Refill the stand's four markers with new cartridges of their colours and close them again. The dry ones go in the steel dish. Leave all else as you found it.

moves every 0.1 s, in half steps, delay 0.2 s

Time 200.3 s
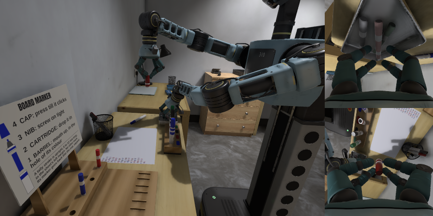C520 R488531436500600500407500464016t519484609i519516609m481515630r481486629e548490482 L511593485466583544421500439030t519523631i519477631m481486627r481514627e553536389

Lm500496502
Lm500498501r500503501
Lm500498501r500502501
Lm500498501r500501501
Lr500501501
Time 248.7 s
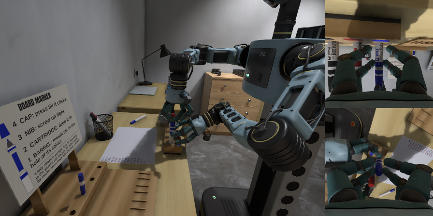C520 R519567401499600500417499444016t519484609i519516609m481514630r481486629e547506472 L519586406414550494507500400030t519523631i519477631m481486629r481516630e570548334

R507498509501444498500
hold
hold
hold
hold
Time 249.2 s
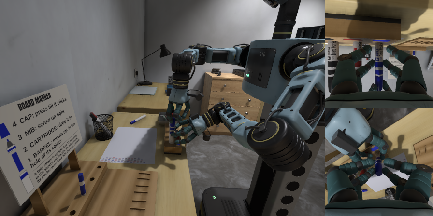C520 R520567403500600500449500414016t519484609i519516609m481514630r481485629e547506475 L519586406414550494507500400030t519523631i519477631m481486629r481516630e570548334

Rm500509499r500491499
Rm500507498r500493498
hold
Rm500508500r500493500
Rm500504502r500496502
Rm500502503r500499503
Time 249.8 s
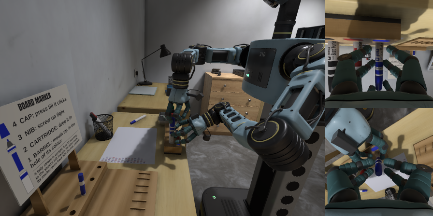C520 R520567403500600500449500414016t519484609i519516609m481521628r481478628e547506475 L519586406414550494507500400030t519523631i519477631m481486629r481516630e570548334

Rm500499502
hold
Rr500501501
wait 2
R497500497500546500500
R490498492500592500500
R486498488500630500500
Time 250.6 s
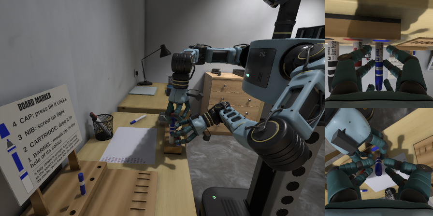C520 R520567403500600500446500416016t519484609i519516609m481523631r481477631e547506474 L519586406414550494507500400030t519523631i519477631m481486629r481516630e570548334

R482496491499642502500
R481496494499644502500
R478496500497646501500
R479498504497646501500
R479498509497646501500
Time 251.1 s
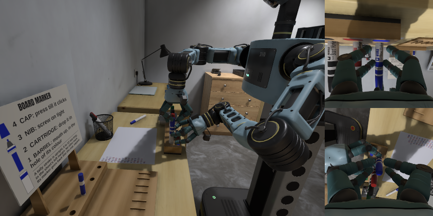C520 R516567401500600501400500496016t519484609i519516609m481523631r481477631e548506470 L519586406414550494507500400030t519523631i519477631m481486629r481516630e570548334

R481498514500646500500
R484498517500646500500
R487498521500646500500
R491500522500646500500
R497498525500646500500
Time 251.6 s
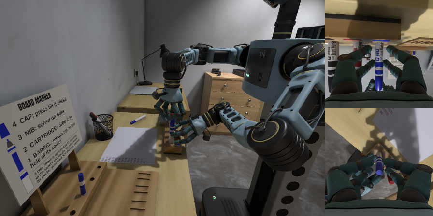C520 R512566403500600500446500584016t519484609i519516609m481523631r481477631e548506471 L519586406414550494507500400030t519523631i519477631m481486629r481516630e570548334

R501498524500646500500
R505498526500646500500
R510498523500646500500
R515500523500646500500
R519500518500646500500
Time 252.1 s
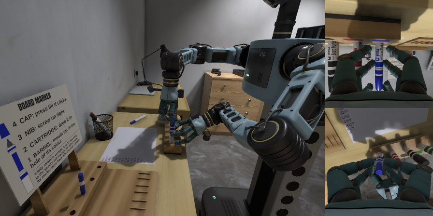C520 R511566407500600500535500594016t519484609i519516609m481523631r481477631e547505475 L519586406414550494507500400030t519523631i519477631m481486629r481516630e570548334

R522500515501646498500
R524498510501646498500
R526498506499646497500
R526498500500646500500
R525500497498646499500
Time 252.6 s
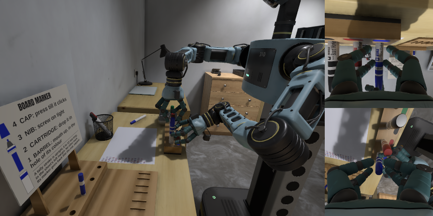C520 R515566410499600500600501508016t519484609i519516609m481523631r481477631e546504480 L519586406414550494507500400030t519523631i519477631m481486629r481516630e570548334

R525498493501646498500
R520498488499646497500
R517498483499646497500
R514500480500646500500
R510500480500638500500
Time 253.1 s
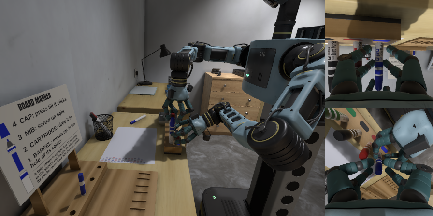C520 R519566409500600500558500418016t519484609i519516609m481523631r481477631e546503480 L519586406414550494507500400030t519523631i519477631m481486629r481516630e570548334

R506498485500600500500
hold
R503498499
hold
hold
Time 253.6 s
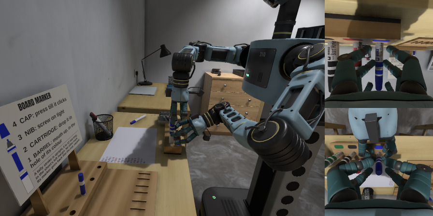C520 R520566406500600500497500400016t519484609i519516609m481523631r481477631e546503477 L519586406414550494507500400030t519523631i519477631m481486629r481516630e570548334

hold
Rm500491500r500510500
Rm500484495r500516495
Rm500484495r500516495
Rm500485494r500516494
Rm500485493r500515493
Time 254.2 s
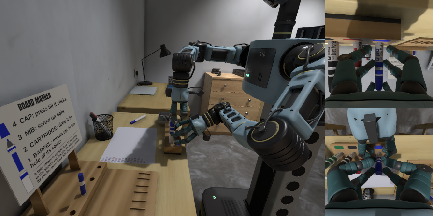C520 R520566406500600500497500400016t519484609i519516609m481515630r481485630e546503477 L519586406414550494507500400030t519523631i519477631m481486629r481516630e570548334

hold
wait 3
R501498509499456502500
R500498517499410502500
R495498524499372502500
R490498524500358500500
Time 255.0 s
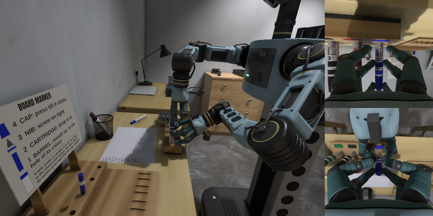C520 R520567406500600500516500401016t519484609i519516609m481514629r481486630e546503478 L519586406414550494507500400030t519523631i519477631m481486629r481516630e570548334

R486498520500354500500
R483498517500354500500
R480498512499354502500
R479498509499354502500
R479498504499354502500
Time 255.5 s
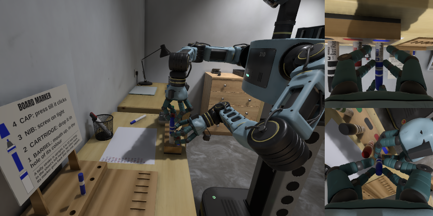C520 R518567410500600499588499452016t519484609i519516609m481514629r481485630e546504481 L519586406414550494507500400030t519523631i519477631m481486629r481516630e570548334

R479498498499354502500
R479498494499354502500
R481498488499354502500
R484498485499354502500
R488498480499354502500
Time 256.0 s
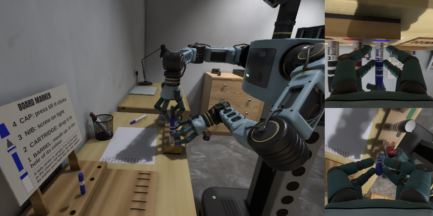C520 R513567410501600499586499551016t519484609i519516609m481514629r481486630e546505479 L519586406414550494507500400030t519523631i519477631m481486629r481516630e570548334

R494498478499354502500
R498498478499354502500
R503498477499354502500
R507498477499354502500
R510498480497354501500
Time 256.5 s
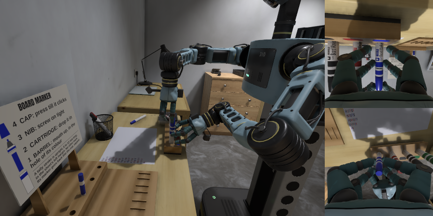C520 R511566406501600500501500600016t519484609i519516609m481514629r481486630e547506473 L519586406414550494507500400030t519523631i519477631m481486629r481516630e570548334

R516498483497354501500
R520496487497354501500
R523498490499354502500
R526498495499354502500
R526498500500354500500
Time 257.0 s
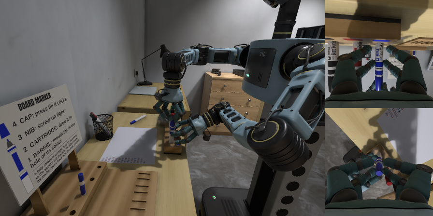C520 R513566401500600500410500543016t519484609i519516609m481514629r481486630e548506470 L519586406414550494507500400030t519523631i519477631m481486629r481516630e570548334

R526498504500356500500
R525498508500356500500
R525498514500354500500
R521498517502362501500
R514498514502400501500
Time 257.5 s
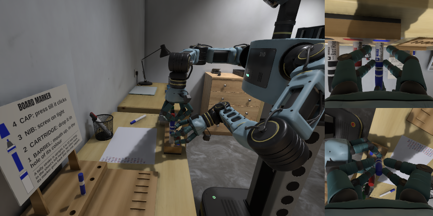C520 R518566401500600500411500454016t519484609i519516609m481514629r481486630e547506472 L519586406414550494507500400030t519523631i519477631m481486629r481516630e570548334

R507498509500444500500
hold
hold
hold
hold
